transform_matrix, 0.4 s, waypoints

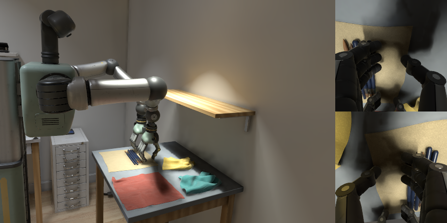R 514 37 29, -3 3 -100, -100 -1 3, 34, tips 0 -27 145, 23 24 147, 0 25 147, -23 25 146. L 513 181 30, -2 -3 -100, 100 1 -2, 33, tips 0 26 145, 23 -24 147, 0 -24 146, -23 -24 147. Base. Camera 72 -1086 560, 42 88 -22, 91 -42 7
right matrix: 0.005 -0.999 -0.033 0.514 -1.000 -0.006 0.029 0.037 -0.029 0.033 -0.999 0.029; gripper: 0.034; thumb: 0.000 -0.027 0.145; index: 0.023 0.024 0.147; middle: 0.000 0.025 0.147; ring: -0.023 0.025 0.146
left matrix: -0.009 1.000 -0.022 0.513 0.999 0.009 -0.031 0.181 -0.031 -0.023 -0.999 0.030; gripper: 0.033; thumb: 0.000 0.026 0.145; index: 0.023 -0.024 0.147; middle: 0.000 -0.024 0.146; ring: -0.023 -0.024 0.147
base: 0.000 0.000 0.000

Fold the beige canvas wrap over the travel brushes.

right matrix: 0.005 -1.000 -0.027 0.514 -1.000 -0.006 0.029 0.035 -0.029 0.027 -0.999 0.019; gripper: 0.033; thumb: 0.000 -0.027 0.144; index: 0.023 0.025 0.146; middle: 0.000 0.024 0.146
left matrix: -0.010 1.000 -0.022 0.512 0.999 0.009 -0.031 0.181 -0.031 -0.022 -0.999 0.021; index: 0.023 -0.025 0.147; middle: 0.000 -0.025 0.146; ring: -0.023 -0.025 0.147
base: 0.000 0.000 0.001
